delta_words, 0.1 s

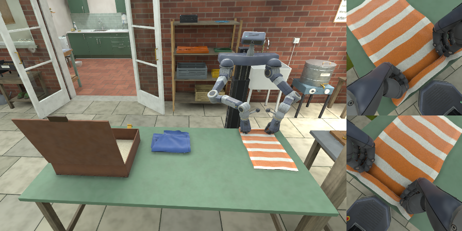R 586 920 1271, 19 78 59, 11 58 -81, 0, tips 16 44 123, 20 58 126, 4 54 124, -12 51 122, -27 52 110. L 747 920 1262, -12 78 61, 21 -58 79, 0, tips 16 -44 123, 19 -58 126, 4 -56 125, -13 -50 121, -28 -53 109. Base. Camera 1744, -1 52 85, 100 2 0

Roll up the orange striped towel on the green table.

R down 1 near 1 tipnear 7 tipleft 1t501514494i500487495m500497498r499502500l499503500 L down 1 tipaway 0t502476488i501518492m501509496l500500500 B500500500
